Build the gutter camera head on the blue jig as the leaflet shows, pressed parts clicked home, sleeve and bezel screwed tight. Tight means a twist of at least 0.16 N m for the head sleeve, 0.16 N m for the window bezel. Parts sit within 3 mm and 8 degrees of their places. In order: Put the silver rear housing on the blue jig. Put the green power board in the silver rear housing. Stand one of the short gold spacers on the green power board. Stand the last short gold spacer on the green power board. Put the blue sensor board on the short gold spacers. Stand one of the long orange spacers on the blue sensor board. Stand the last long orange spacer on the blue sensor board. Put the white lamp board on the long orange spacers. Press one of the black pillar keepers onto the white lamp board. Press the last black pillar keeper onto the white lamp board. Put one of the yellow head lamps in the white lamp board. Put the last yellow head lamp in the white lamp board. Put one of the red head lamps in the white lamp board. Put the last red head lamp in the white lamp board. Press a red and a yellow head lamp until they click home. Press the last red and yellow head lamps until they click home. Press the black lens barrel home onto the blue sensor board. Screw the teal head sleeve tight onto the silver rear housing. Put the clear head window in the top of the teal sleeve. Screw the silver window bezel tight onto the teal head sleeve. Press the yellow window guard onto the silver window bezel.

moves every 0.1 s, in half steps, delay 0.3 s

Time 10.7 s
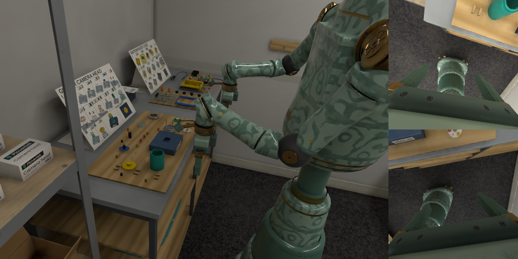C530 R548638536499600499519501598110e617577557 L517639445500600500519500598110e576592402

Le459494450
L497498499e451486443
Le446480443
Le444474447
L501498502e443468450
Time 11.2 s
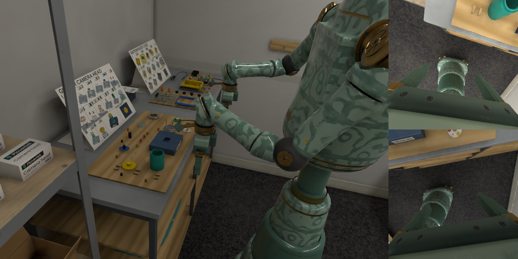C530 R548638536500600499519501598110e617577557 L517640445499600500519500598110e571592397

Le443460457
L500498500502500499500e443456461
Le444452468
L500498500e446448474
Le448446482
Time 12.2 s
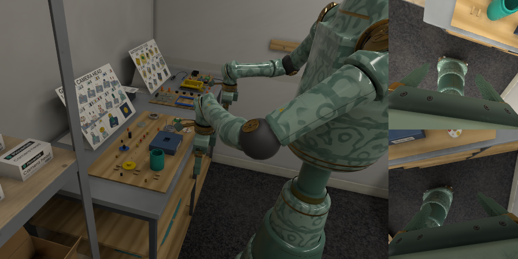C530 R548638536500600499519501598110e617577557 L517640445500600500519500598110e543571378

R489402529 L508424449
R488396532 L506416443500500500500
R489392534 L507412440
R489392534e482442533 L507412440
R489392534e480442530 L507412440
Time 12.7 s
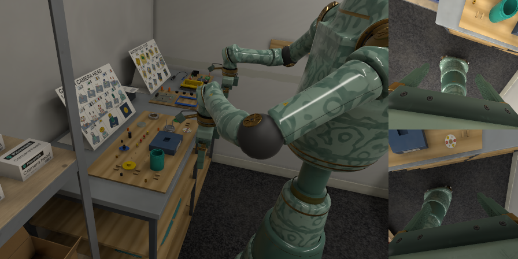C530 R546619542499600500519501598110e616569564 L519625435500600500519500598110e539563367

R489394534e481438527 L507412440
R489394534e482434524 L507412440
R489392534e480434521 L507410440
R491396533e479438516 L509410439
R492402530e482438513 L510412441
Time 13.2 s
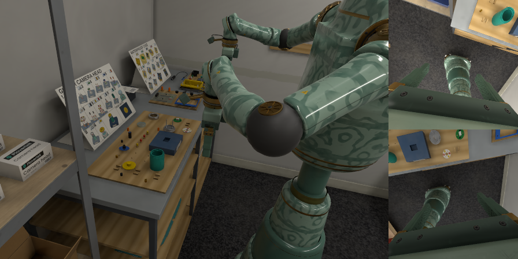C530 R543590551499600500519501598110e611553573 L520602419499600500519500598110e538549350

R492420523e487444510 L507412440
R496444516e493452508 L507412440
R498470508 L508414442
L508418447
L506436458
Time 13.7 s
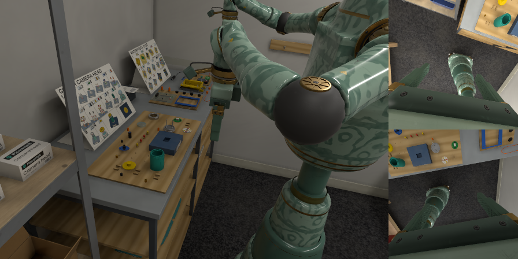C530 R540566559500600500519500598110e607536577 L522579403500600501519500598110e543533335

L504456470
L502476483
hold
L499498498
R501500502
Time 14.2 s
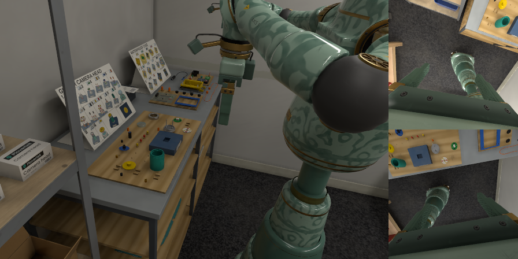C530 R540563559500600500519500598110e606533578 L524562392500600500519500598110e550522326

hold
hold
R500502500 L501502502
R500510500e501498502 L500508500e498504501
R500518500e504502502 L500518500e499510498
R502526499e505510504 L500526500e499518498
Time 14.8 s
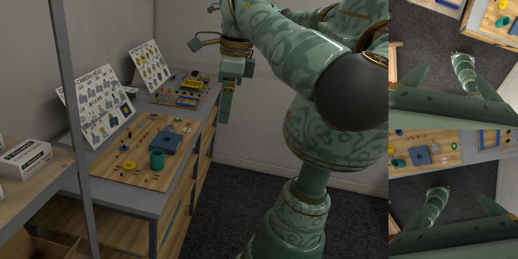C530 R540563560500600500519500598110e606533578 L524562392500600500519500598110e550521326

R502532499e502522503 L502534499e499526498
R500540500e502530503 L502542499e499536498
R500546500e501536502 L500546500e499540498
R500552500e504536502 L500550500500502500500e497542499
R500552500e501538502 L500552500e499540498
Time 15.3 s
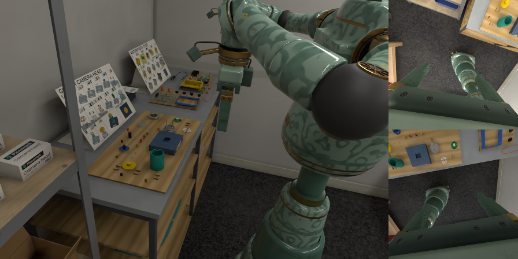C530 R540569560500600500519500598110e607535578 L524568392500600500519500598110e550525326

R500542500e499538503 L500544500e497538499
R502542499e499538503 L500542500e497540499
R502546499e499540503 L502546499e497542499
R500546500e499542503 L500546500e497544499
R500544500e498542501 L500544500e496544500
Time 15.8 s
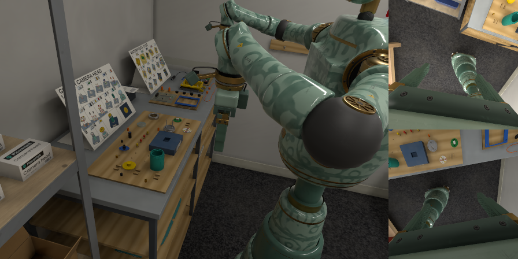C530 R540582560500600500518500598110e608545579 L524581392500600500520500598110e550536325

R500538500e498536501 L500538500e497538499
R502532499e498530501 L502532499e497530499
R502534499e499532503 L502534499e497532499
R502542499e499538503 L502540499e496540500
R501546502e498542504 L500546500e496544500
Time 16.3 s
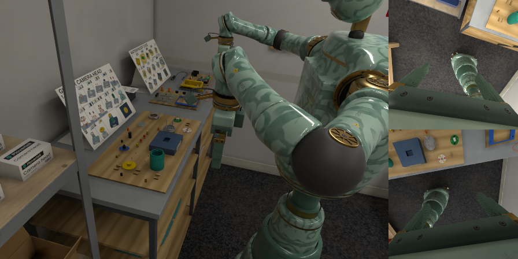C530 R540594560500600500519500598110e608556580 L524593392500600500520500598110e550547325

R501546502e497544502 L500546500e495544499
R500542500e497544502 L500542500e495544499
R500542500e497542502 L500542500e495544499
R500544500e497540502 L500544500e495542499
R500544500e497542502 L500546500e495542499
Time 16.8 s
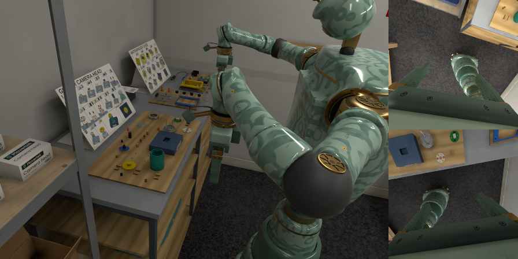C530 R540606560500600500519500598110e608566580 L524604392500600500520500598110e549558325

R502544499e498542504 L500544500e493542500
R502542499e498542504 L502542499e493544500
R500544500e497542502 L502544499e493546500
R500542500e497540502 L500542500e493542500
R502540499e498538504 L500540500e493540500
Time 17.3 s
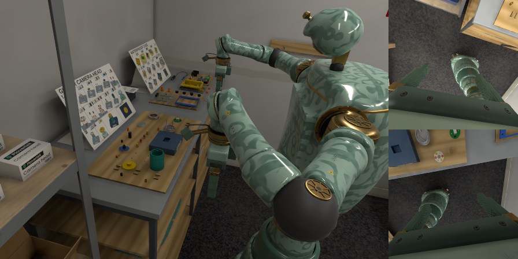C530 R540617560500600500519500598110e608577581 L523616392500600500520500598110e547569324

R503542501e498542504 L502542499e493542500
R501544502e498544504 L502544499e492546498
R500544500e495544503 L502544499e492546498
R502540499e495542503 L502540499e492544498
R502532499e496542505 L502534499e490540499
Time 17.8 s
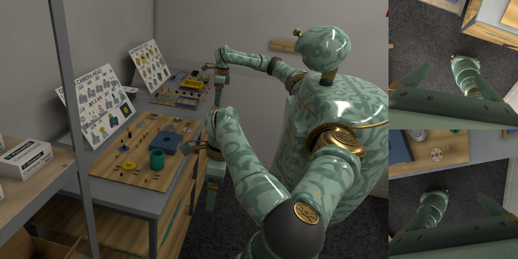C530 R540629560500600500519500598110e608589582 L524627392500600500520500598110e546581324

R502524499e497532502 L503526501e493532500
R502516499e498520501 L503516501e496520500
R503508501e500508500 L502508499
hold
hold
